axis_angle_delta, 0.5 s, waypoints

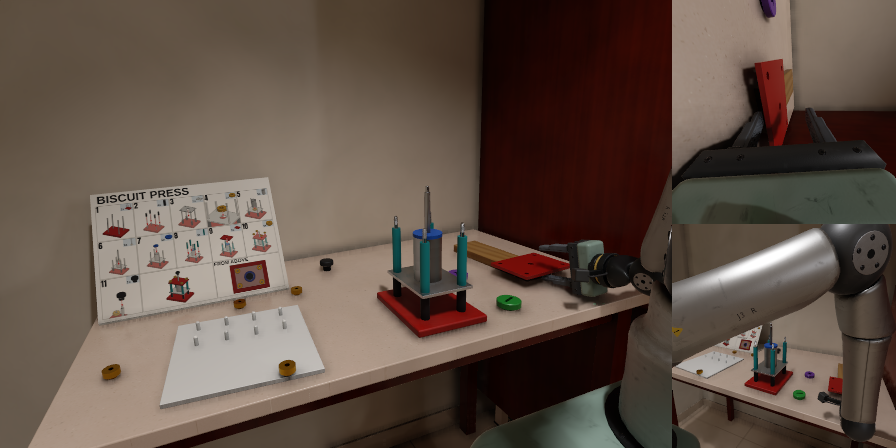R 537 -352 46, 98 6 -19, 19 1 98, 61. Base. Camera -114 386 387, 92 -31 -24, -34 -94 -6

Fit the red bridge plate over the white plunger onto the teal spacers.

position: 0.8 0.1 -0.1; rotation: -0.49 -0.36 -0.79 0.1
base: 0.0 0.0 0.0
